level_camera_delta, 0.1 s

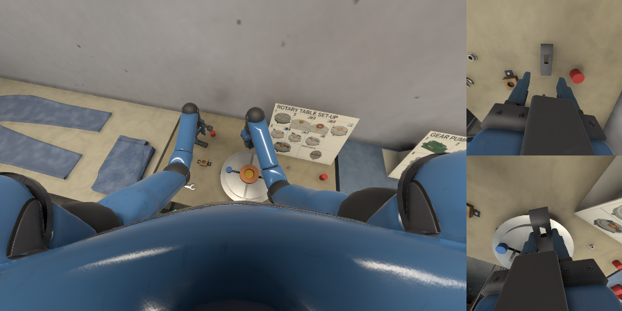R 88 732 415, -1 100 1, 90 0 44, 32. L -199 789 489, 0 100 -1, 53 1 85, 56. Base. Camera 889, 0 91 42, 100 0 0

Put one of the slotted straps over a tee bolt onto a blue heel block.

R528500443500467499468 L502529504501487500500 B500500500
